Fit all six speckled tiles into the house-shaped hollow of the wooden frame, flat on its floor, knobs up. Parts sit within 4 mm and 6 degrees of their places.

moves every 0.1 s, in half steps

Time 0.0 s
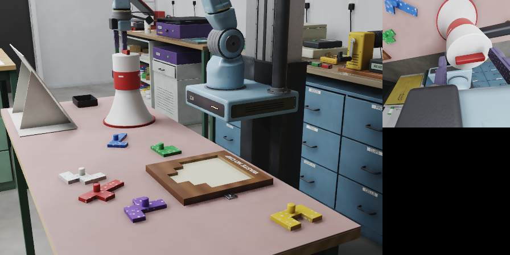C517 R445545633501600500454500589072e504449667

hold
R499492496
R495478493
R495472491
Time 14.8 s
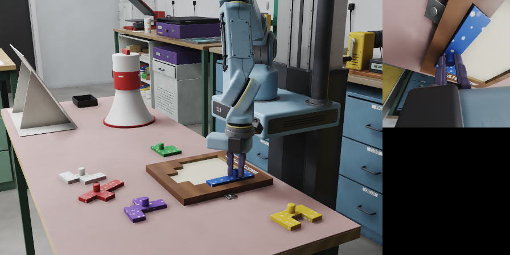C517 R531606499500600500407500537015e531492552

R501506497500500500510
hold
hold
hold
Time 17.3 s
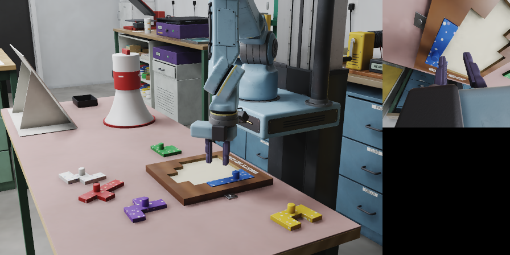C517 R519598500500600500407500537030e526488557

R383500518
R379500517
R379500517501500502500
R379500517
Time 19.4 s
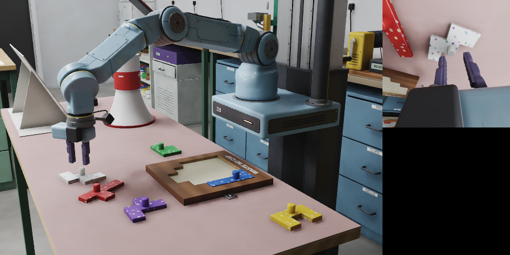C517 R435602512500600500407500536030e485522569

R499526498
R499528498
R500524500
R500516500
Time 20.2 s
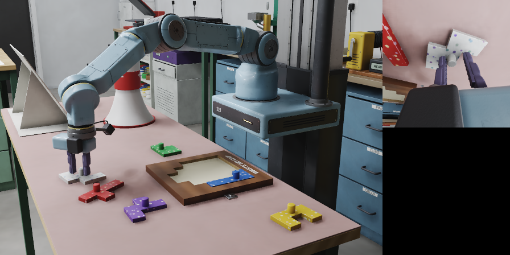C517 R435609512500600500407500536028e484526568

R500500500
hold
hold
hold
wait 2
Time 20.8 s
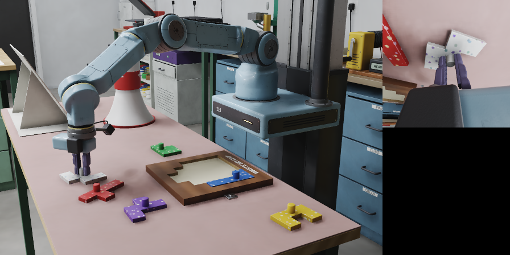C517 R435609512500600500407500536015e484526568

R500480500
R502460499
R507442502500494500500
R518438502500488500500
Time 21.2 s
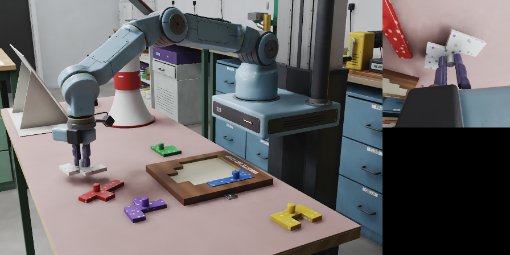C517 R436602512500600500406500534015e485521569

R542452504500474500500e510432518
R568476506500458500500e514428521
R589492507500444500500e519428519
R603498508500434500500e525430517
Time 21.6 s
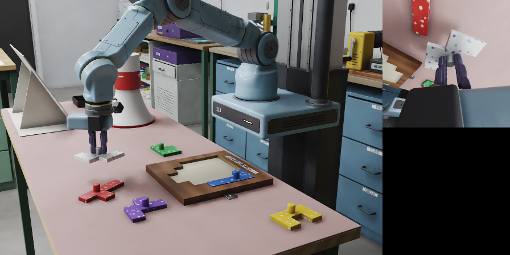C517 R449595513500600500400500505015e488505573

R608500511502432499500e526440514
R610500510502432499500e526448512
R610500510500432500500
R607500509500432500500
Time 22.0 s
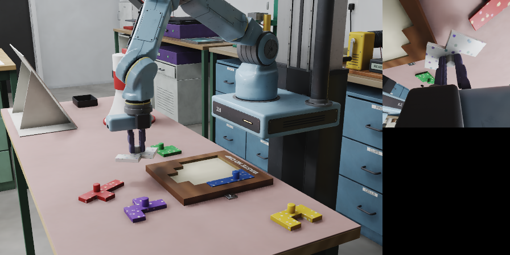C517 R473595515500600500411500455015e494493576

R605500510500434500500
R598504508500440500500
R577512507502452499500
R554520504502466499500
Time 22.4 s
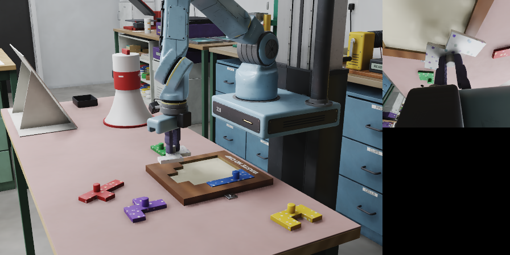C517 R493596517499600500439500420015e500488575

R527526503499482498500
R509526501
R500522500500500500500
R500514500
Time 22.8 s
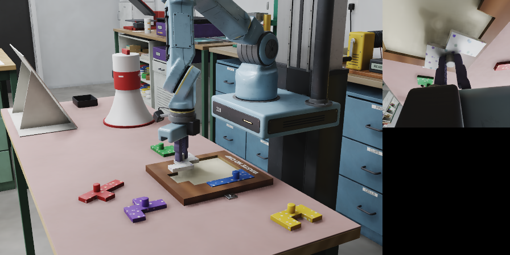C517 R497601518500600500446500416015e500490573

R500508500
hold
hold
hold
R502500499
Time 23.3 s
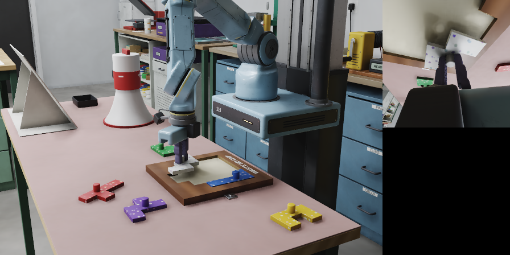C517 R497602518500600500446500416015e500491572

R503504501500498500500
R503506501
R500506500
R499508498
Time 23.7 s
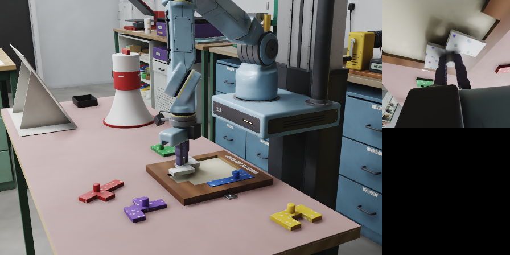C517 R497604518500600500447500415015e500491572

R500510500
R498510501
R494508502
R494508502
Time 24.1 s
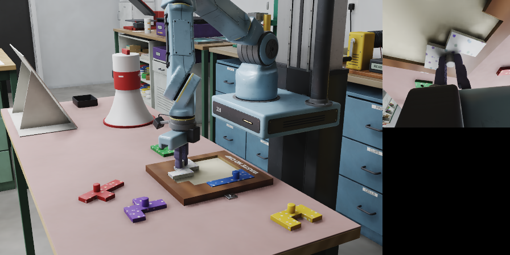C517 R497606518500600500447500415015e499493571

R499506503500500500510
R500504500
R500502500
hold
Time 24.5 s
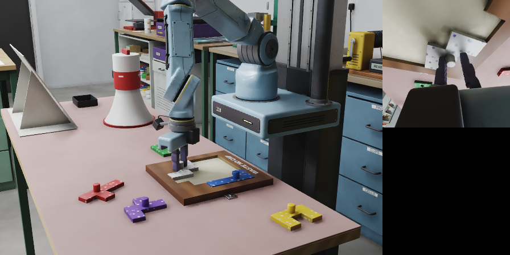C517 R497607518500600500447500415025e499493571

hold
R500500500500500500490
hold
hold
hold
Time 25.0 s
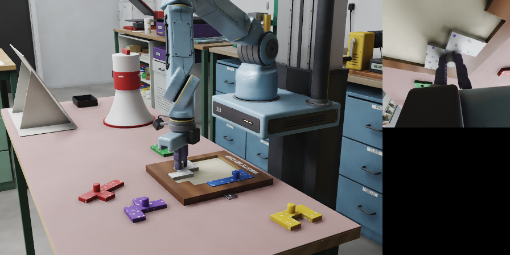C517 R497607518500600500447500415016e499493571

R500500500500500500497
hold
R500500500500500500496
R500500500500500500509
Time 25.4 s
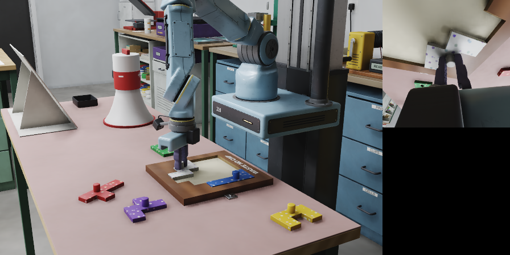C517 R497607518500600500447500415015e499493571

R500500500500500500510
R500500500500500500509
hold
hold
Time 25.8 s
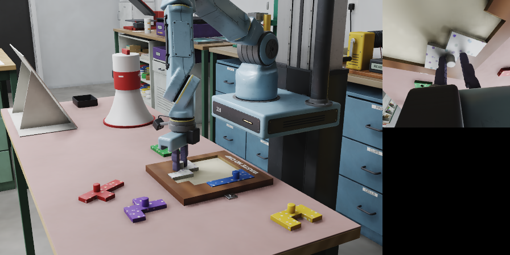C517 R497607518500600500447500415024e499493571

R500494500
R501482502
R501472502
R497464499500498500500
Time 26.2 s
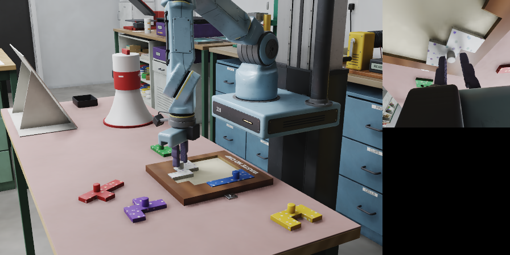C517 R497603518500600500447500415024e499491572

R481468490500494500506
R458480477501486502500
R430492463503476503500
R411498451504468505500
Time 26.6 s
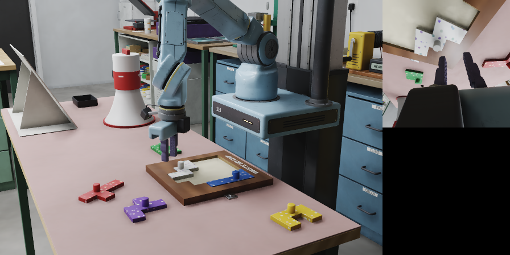C517 R488598513499600501456500410030e496493573

R397500443502464506500
R395500442502462506500
R398500445500464506500
R413500452499470504500
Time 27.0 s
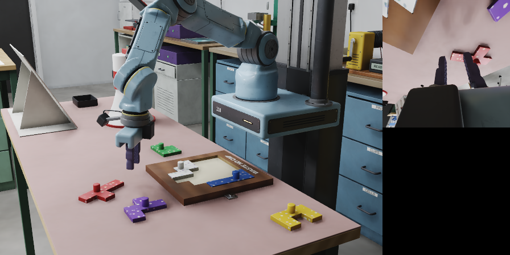C517 R466598501495600501482500402030e491508568

R423500457499472504500
R431502461499476504500
R439502466501478504500
R455506474501482504500
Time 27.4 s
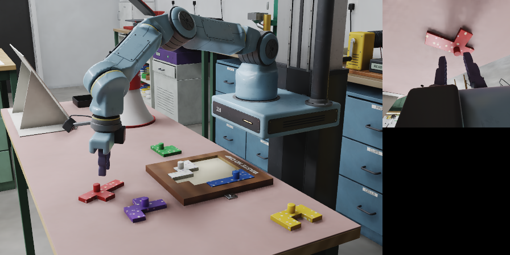C517 R450598492493600500500500400030e491525562

R476518485
R489522493499496503500
R495514498
hold
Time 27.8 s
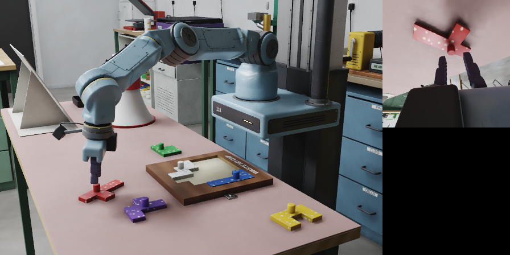C517 R447602490491600500505500400030e492533559

hold
R500506500
R499514498
R499524498
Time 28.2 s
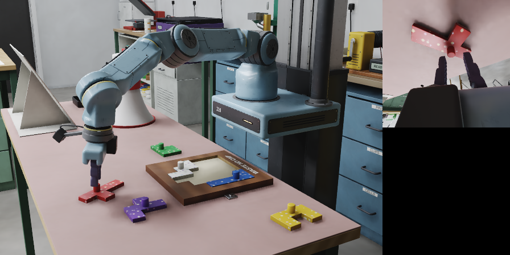C517 R447604490491600500505500400030e492534559

R501526497
R502522499
R500516500
hold
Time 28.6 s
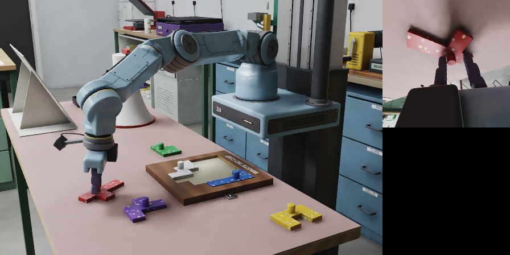C517 R447608490491600500505500400030e493538558

hold
R500500500500500500470
hold
hold
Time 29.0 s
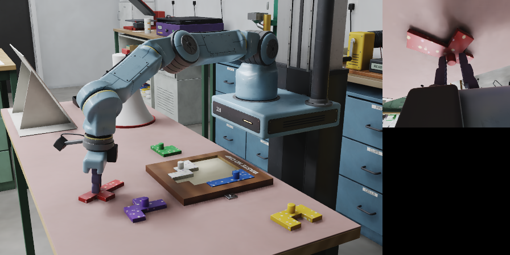C517 R447608490491600500505500400017e493538558

hold
hold
hold
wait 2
R500480500
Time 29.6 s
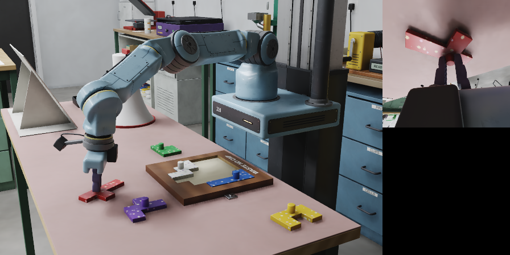C517 R447608490491600500505500400014e493538558

R503460501500502500500
R508442504500506500500
R518440509500514500500
R536456519499528498500
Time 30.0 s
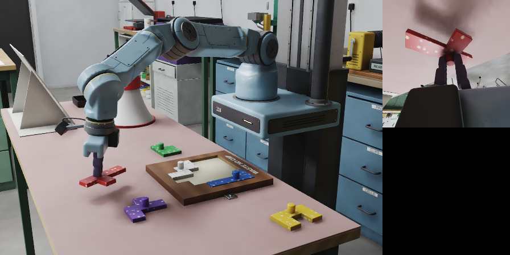C517 R449598491491600500500500400014e492527560

R552478528499540498500e494418532
R565490534500550500500e507418525
R580494540500560500500e532410512
R592498544499566498500e556408497
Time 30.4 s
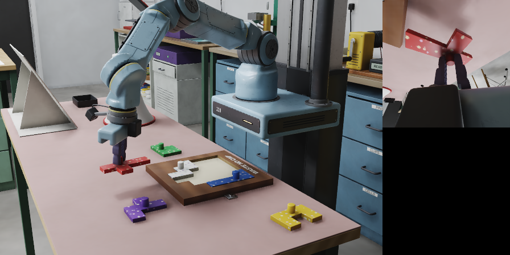C517 R463594498491600503464500407014e495508565

R596500549499572498500e576410488
R602500553500580500500e583418488
R610498554500584500500e576428494
R613500556501586497500e572438500
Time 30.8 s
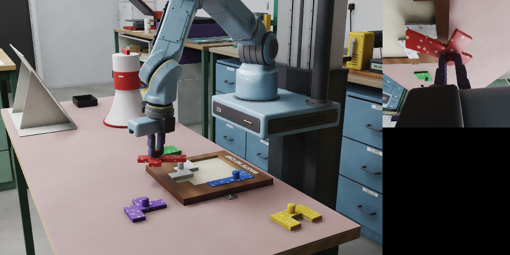C517 R485594509494600506418499442014e511490563

R613500556501586497500
R615500555502586499500
R614502553500584500500
R607504551499578498500
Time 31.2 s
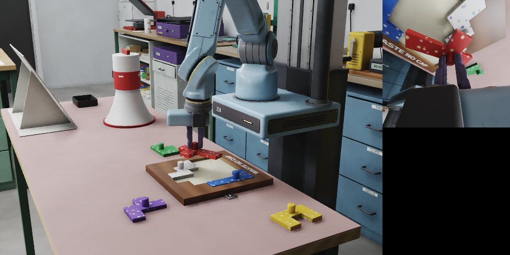C517 R510595522500600508400499504014e528479564

R587510541501564497500
R563518529501548497500
R535526515500528500500
R513528506500510500500
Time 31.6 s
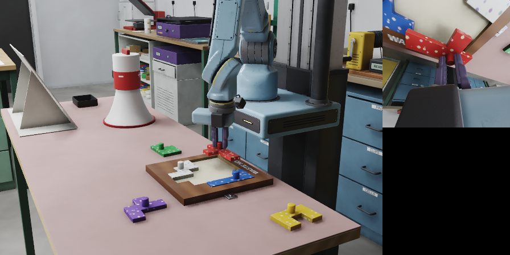C517 R523597529503600508408500539014e536476563

R504522501
R501516497
R502508499
R500504500
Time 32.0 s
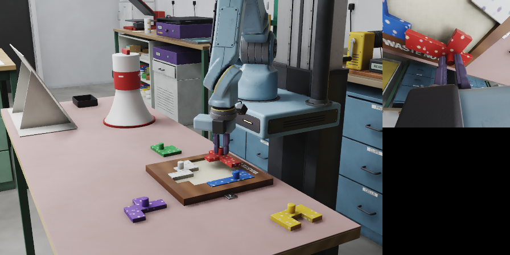C517 R524602529503600508409500541014e535479561

hold
hold
R498502501
R496504501
R498506501
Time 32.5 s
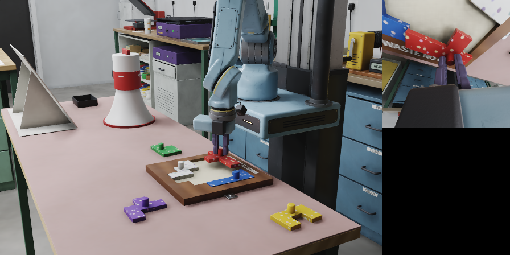C517 R524602529504600508409500540014e535479561

R499508498
R499508498
R500510500
R503510501
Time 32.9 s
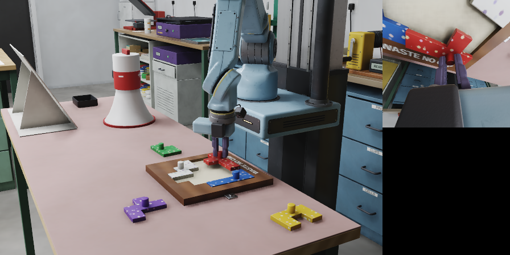C517 R523604529503600508409500540014e534480560

R505510502
R504508501
R500506500500498500510
R500504500
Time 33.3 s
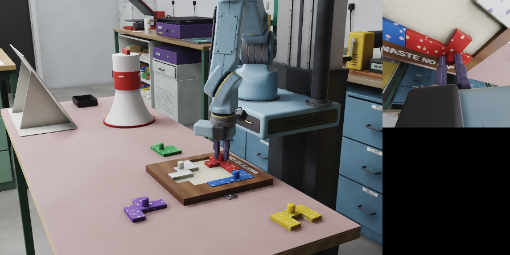C517 R524606529503600508408500540015e535482559

hold
R500500500
hold
R500500500500500500490
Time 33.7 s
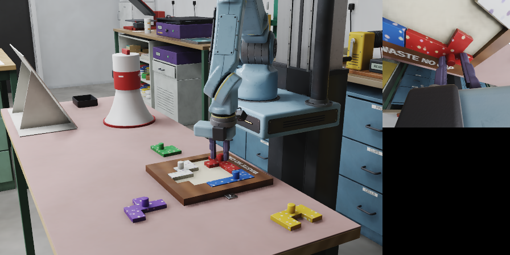C517 R524606529503600508408500540024e534482559

R500500500
hold
hold
R500500500500500500508
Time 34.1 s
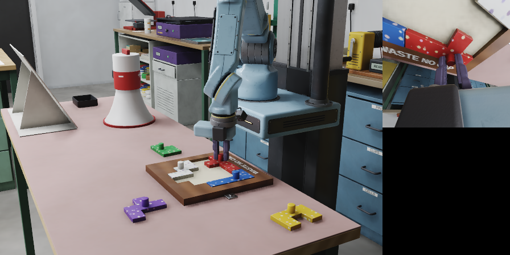C517 R524606529503600508408500540015e534482559

hold
hold
hold
R500498500
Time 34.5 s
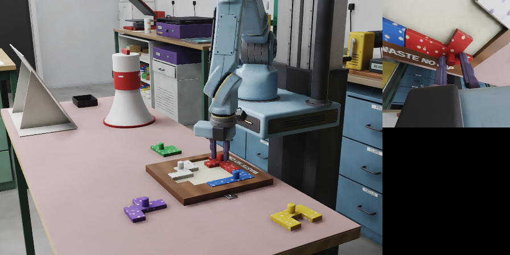C517 R524606529503600508408500540024e534482559

R502488499
R502478499
R499468503
R491466505500502500506
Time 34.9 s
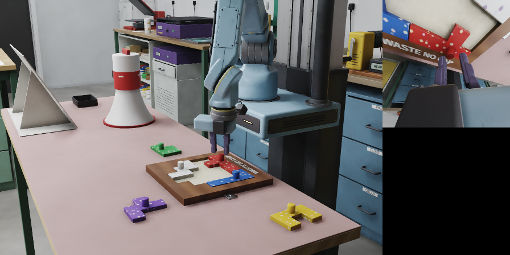C517 R524601530503600508408500540024e535479561

R474474518498502501500
R454488533498502501500
R432496547496502501500
R418498556494502502500
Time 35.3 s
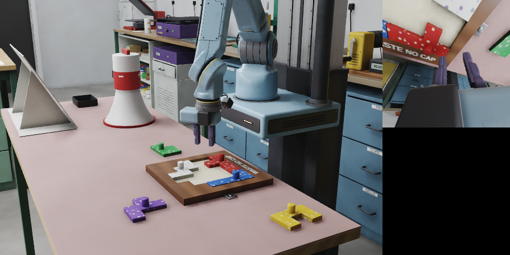C517 R512598537503600505409500541030e529475567

R412500563496504501500
R409500566497504503500
R411500565495504504500
R414500562495504504500
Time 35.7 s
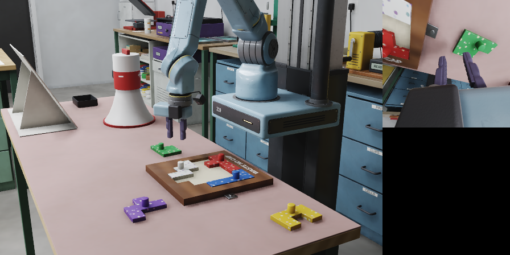C517 R493598551501600502410500544030e516473577

R427500551
R444502539498502501500
R468514524
R484526510
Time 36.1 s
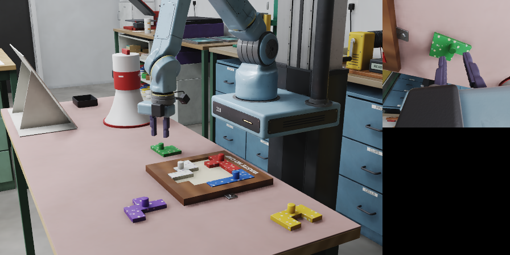C517 R483600559501600500411500545030e506474583

R496520501
hold
hold
hold
R498508501498500501500
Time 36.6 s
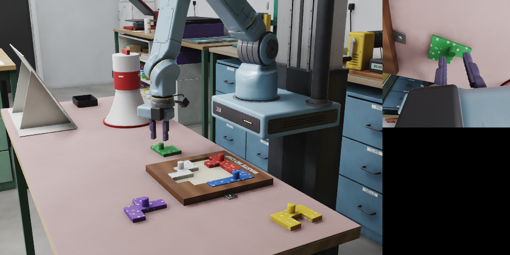C517 R482602559500600500411500545030e505476582

R499516503
R499524503
R500524500
R500522500
